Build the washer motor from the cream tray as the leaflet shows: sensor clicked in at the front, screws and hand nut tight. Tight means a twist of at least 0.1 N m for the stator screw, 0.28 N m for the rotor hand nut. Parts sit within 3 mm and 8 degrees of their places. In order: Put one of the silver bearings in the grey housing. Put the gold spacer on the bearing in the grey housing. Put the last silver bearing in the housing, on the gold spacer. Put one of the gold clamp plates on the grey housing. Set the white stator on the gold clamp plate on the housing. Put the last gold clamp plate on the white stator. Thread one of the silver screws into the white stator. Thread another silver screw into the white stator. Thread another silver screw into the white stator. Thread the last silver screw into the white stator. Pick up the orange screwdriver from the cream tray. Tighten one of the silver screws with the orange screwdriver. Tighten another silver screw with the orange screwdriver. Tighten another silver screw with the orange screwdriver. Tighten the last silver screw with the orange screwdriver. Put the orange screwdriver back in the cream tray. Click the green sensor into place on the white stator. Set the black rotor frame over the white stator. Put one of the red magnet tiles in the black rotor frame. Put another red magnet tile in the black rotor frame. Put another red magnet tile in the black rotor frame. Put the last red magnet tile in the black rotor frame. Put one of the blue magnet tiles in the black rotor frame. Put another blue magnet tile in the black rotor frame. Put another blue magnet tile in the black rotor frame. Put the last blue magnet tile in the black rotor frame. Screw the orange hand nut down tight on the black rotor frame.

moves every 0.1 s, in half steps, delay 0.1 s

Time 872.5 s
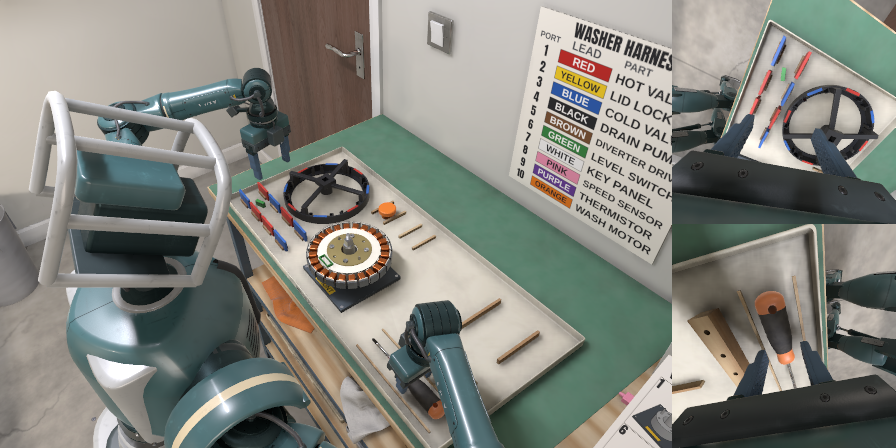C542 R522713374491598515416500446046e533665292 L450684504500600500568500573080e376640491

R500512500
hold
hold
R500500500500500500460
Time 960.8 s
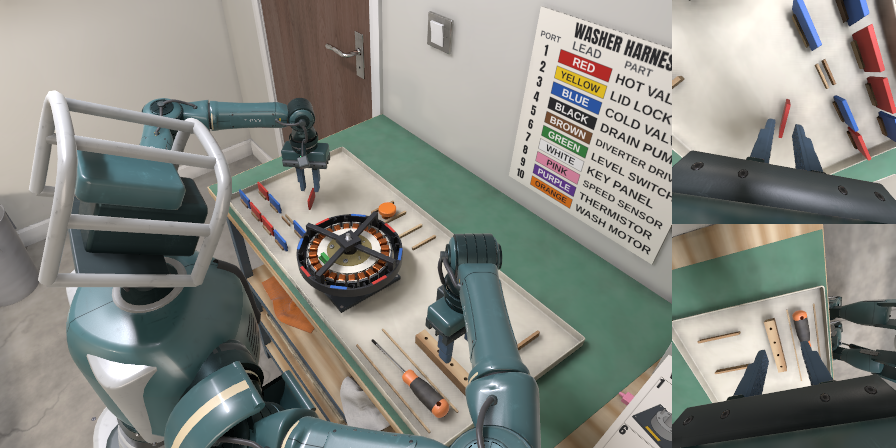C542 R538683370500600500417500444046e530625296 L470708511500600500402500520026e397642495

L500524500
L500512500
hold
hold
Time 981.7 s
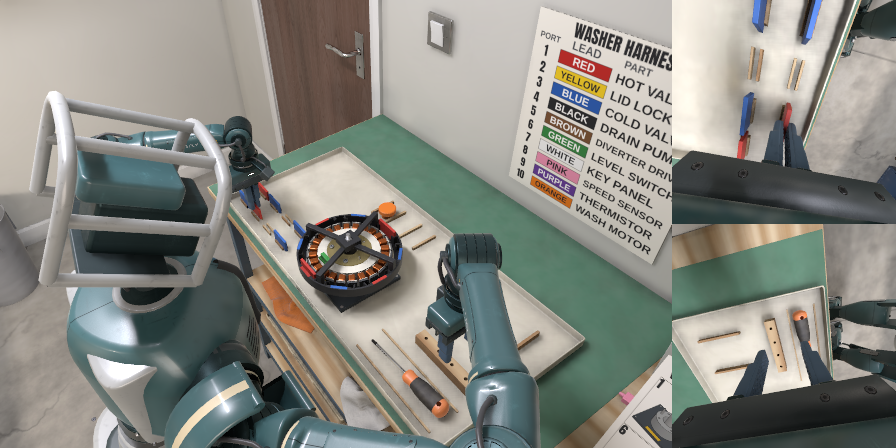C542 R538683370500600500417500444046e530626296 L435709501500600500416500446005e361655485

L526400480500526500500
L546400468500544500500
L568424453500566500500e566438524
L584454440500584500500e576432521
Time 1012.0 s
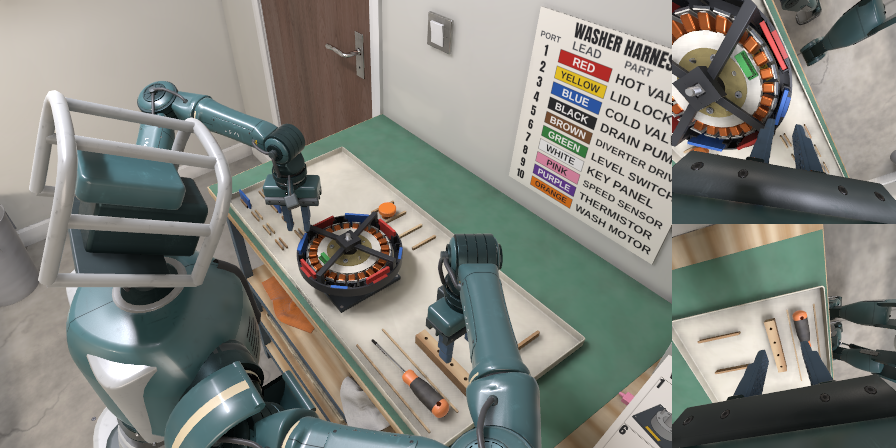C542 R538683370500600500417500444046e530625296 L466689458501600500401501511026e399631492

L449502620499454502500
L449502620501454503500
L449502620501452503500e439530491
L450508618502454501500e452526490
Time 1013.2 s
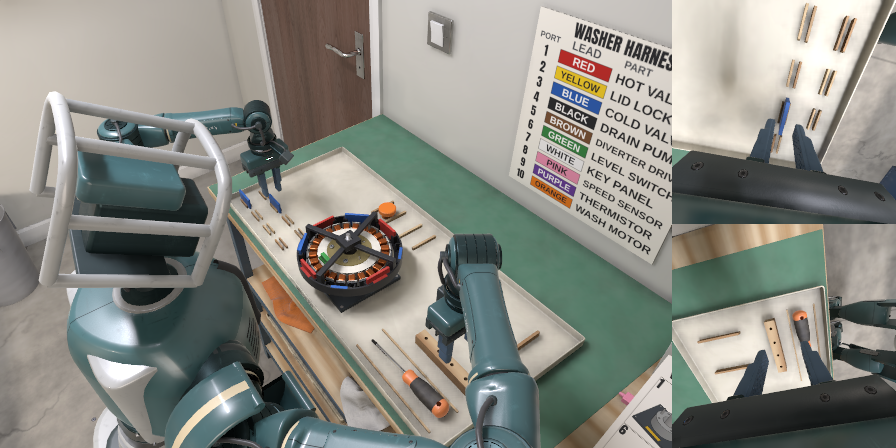C542 R538683370500600500417500444046e530626296 L446705508500600500416500446026e373648491

hold
hold
L503514499
L503528499500498500500
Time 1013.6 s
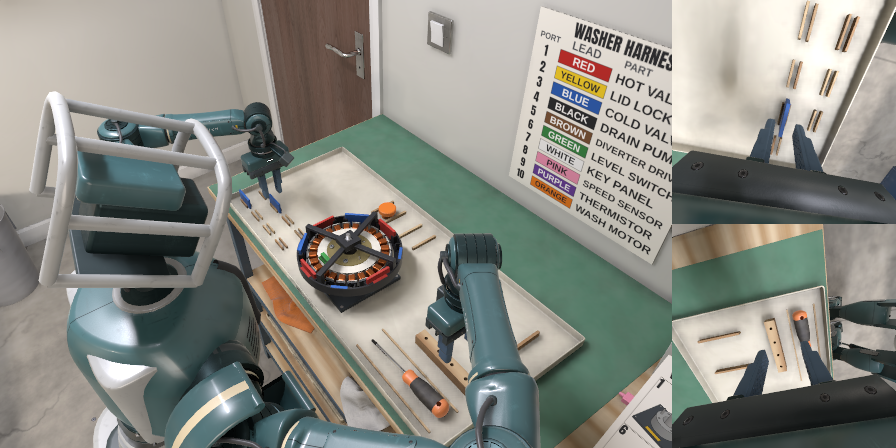C542 R538683370500600500417500444046e530626296 L446706508501600500416500446026e373648491

L501532498
L500524500
L500514500
hold
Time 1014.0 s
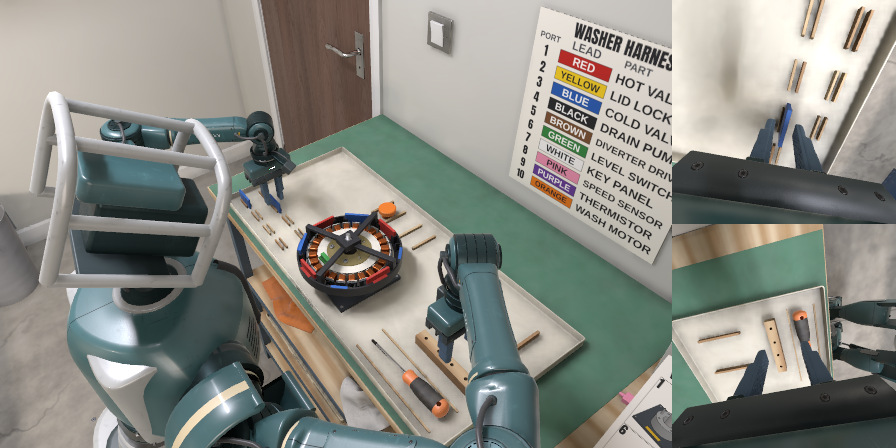C542 R538683370500600500417500444046e530626296 L446712508500600500417500445026e373649491

hold
L500500500500500500474
hold
hold
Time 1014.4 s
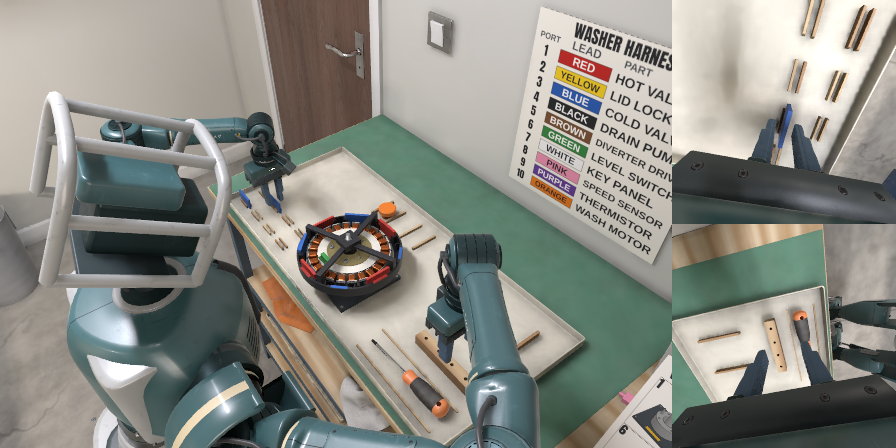C542 R538683370500600500417500444046e530626296 L446713508500600500416500445019e373649491

hold
hold
hold
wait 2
L500482500
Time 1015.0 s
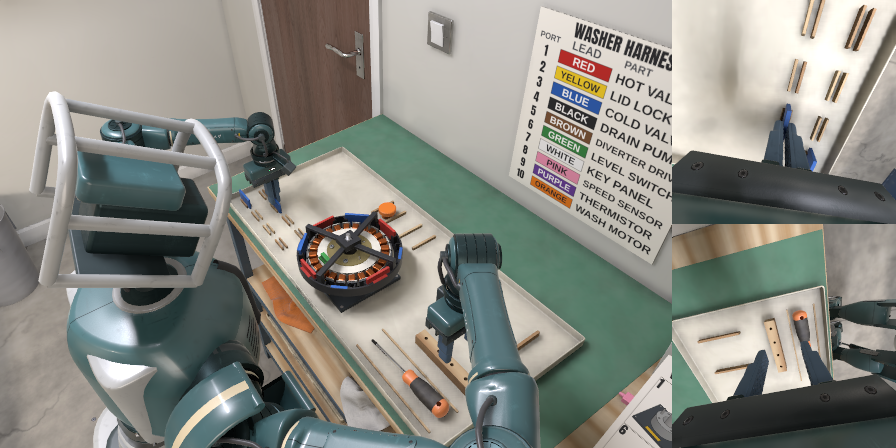C542 R538683370500600500417500444046e530626296 L446713508500600500416500445005e373649491

L501460498
L504434495
L511414489500502500500
L527400477500508500500
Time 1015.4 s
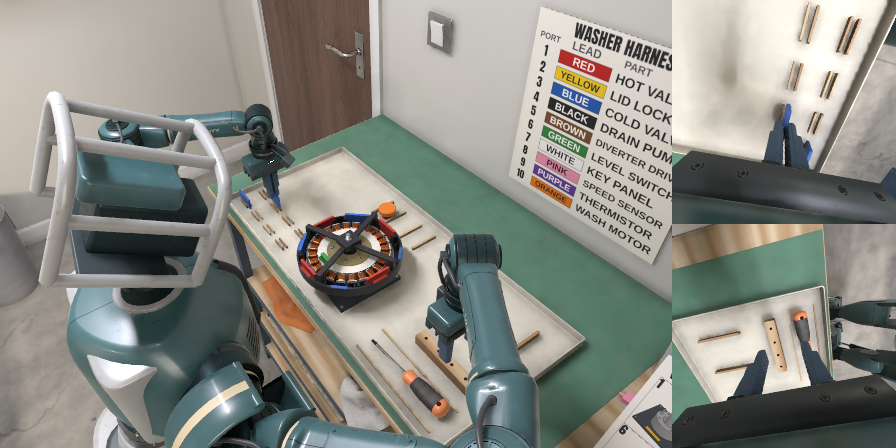C542 R538683370500600500417500444046e530626296 L447705508501600500417500445005e373648491

L542402461499514502500
L560420445499518502500e558446507
L576442432500522500500e569442506
L585468423500526500500e579450503
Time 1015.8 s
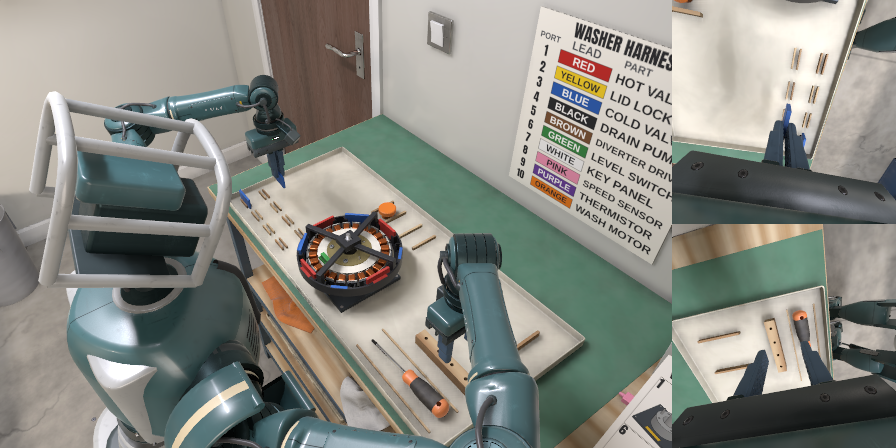C542 R538683370500600500417500444046e530626296 L455685500500600500412500453005e381640492

L589486418500528500500e587460500
L589496418498528499500e591466495
L592498417499528497500e596468489
L592500417499528497500e598472483
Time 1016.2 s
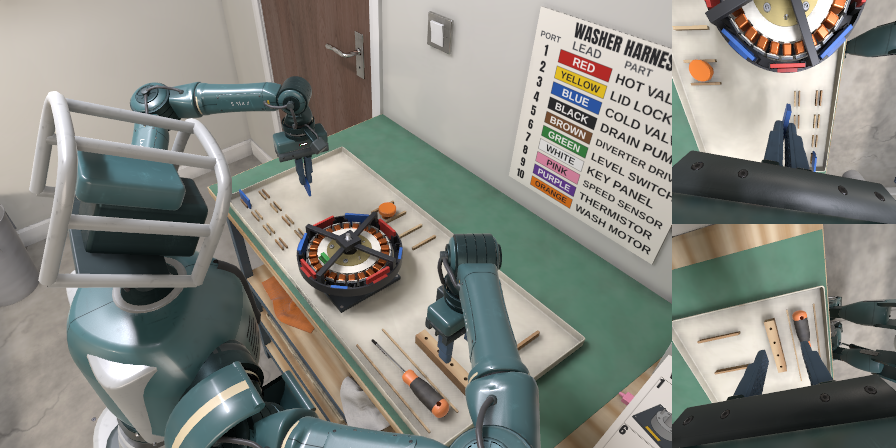C542 R538683370500600500417500444046e530626296 L473681483499600500404499471005e399630492

L592500417500528500500e602478476
L591502419500528500500e602484469
L591502419499528497500e601488462
L590500416499528497500
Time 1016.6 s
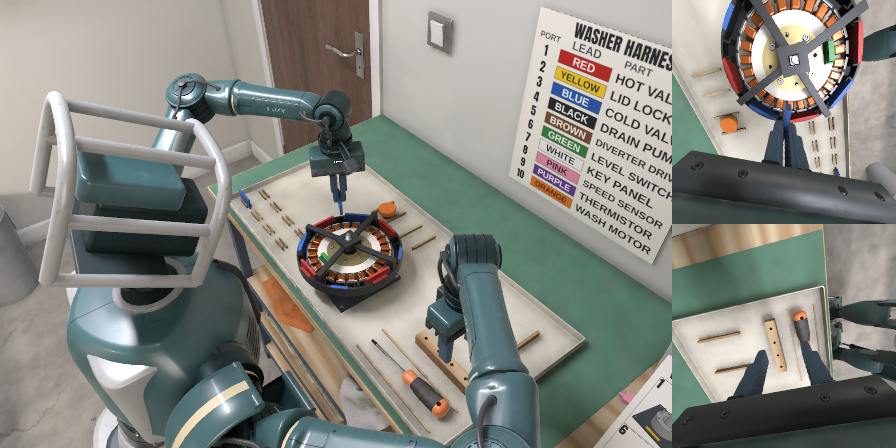C542 R538683370500600500417500444046e530626296 L493681465499600500400499492005e421625487

L589500418500528500500
L585504423500528500500
L574512434501524498500
L552530455499516497500
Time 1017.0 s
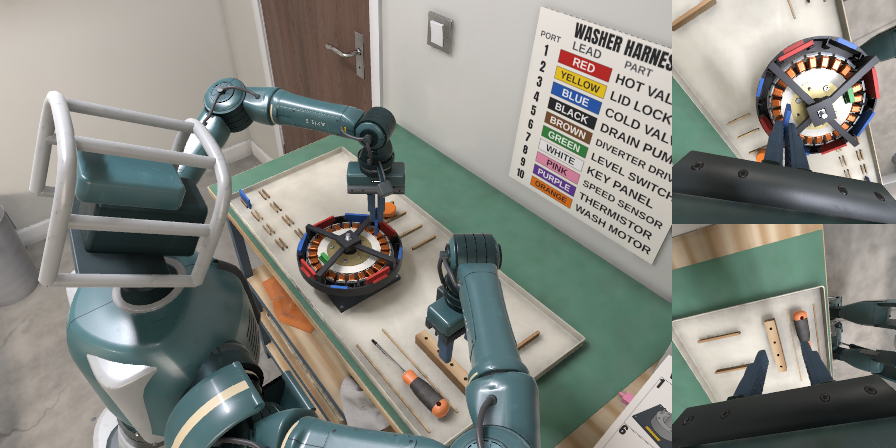C542 R538683370500600500417500444046e530626296 L512681448499600500401499512005e442625476

L531544474499510497500
L515544489
L505530498e508506497
L500514500500500500500
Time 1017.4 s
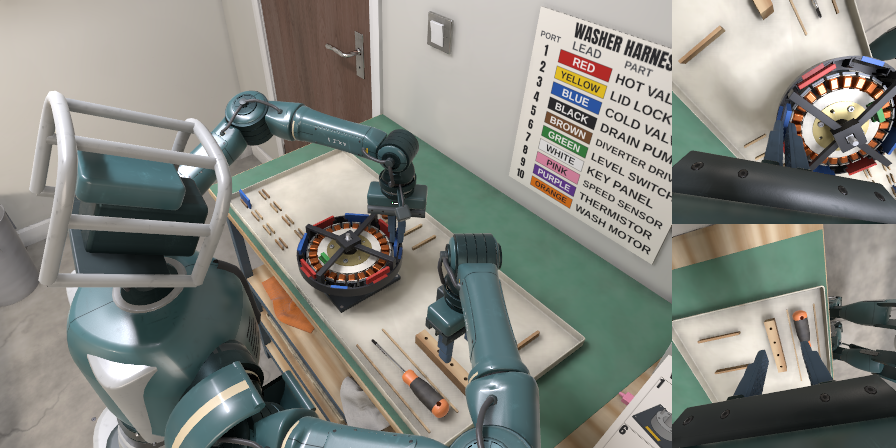C542 R538683370500600500417500444046e530626296 L519689441500600500402500521005e451629471

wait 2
L500500500
L500500500
L499502502
L498504504500498500500
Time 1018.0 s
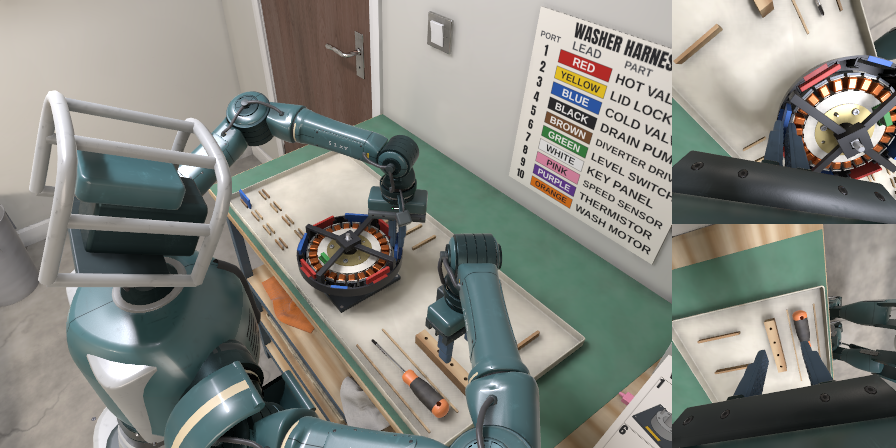C542 R538683370500600500417500444046e530625296 L519691441500600500402500521005e451629471

L499508502
L500512500
L500512500
L500512500
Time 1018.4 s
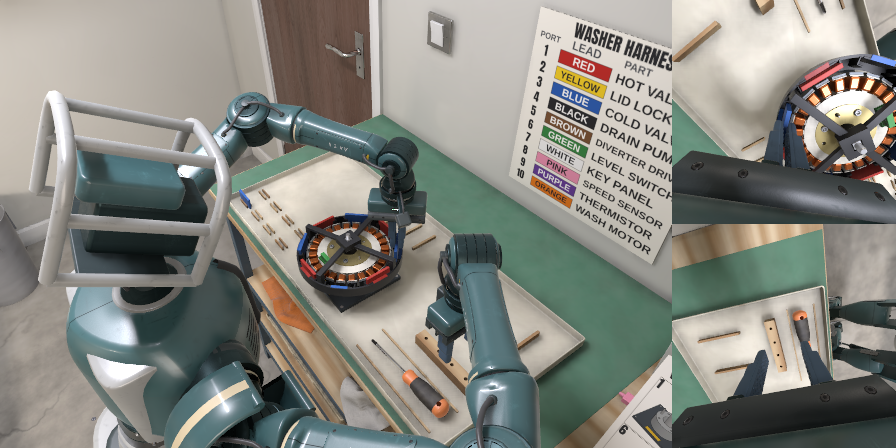C542 R538683370500600500417500444046e530625296 L519693441500600500402500520005e451630472

L500512500
L500512500
L500510500
L500510500
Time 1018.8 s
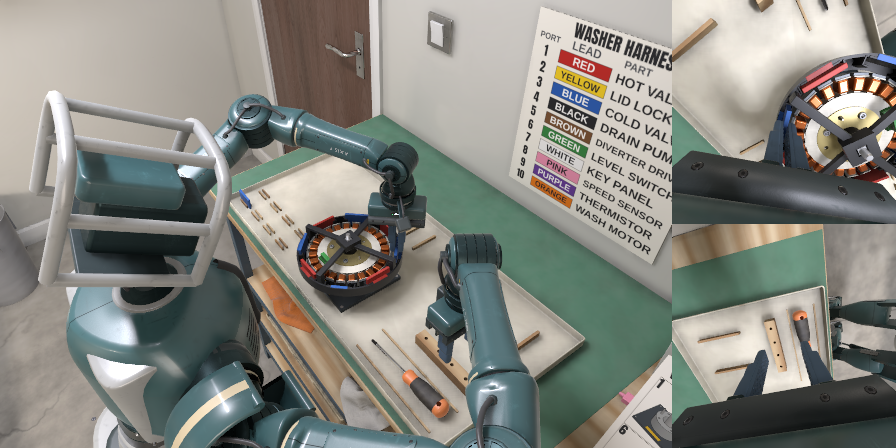C542 R538683370500600500417500444046e530625296 L519695441500600500402500520005e451631472

L500512500
L500512500
hold
L500502500
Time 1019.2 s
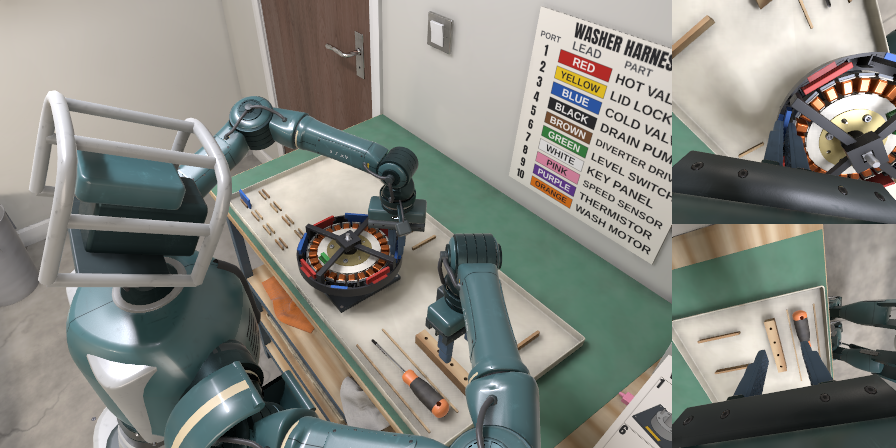C542 R538683370500600500417500444046e530625296 L519698441500600500402500520005e451632472

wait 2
L500502500500500500513
hold
L500500500
hold
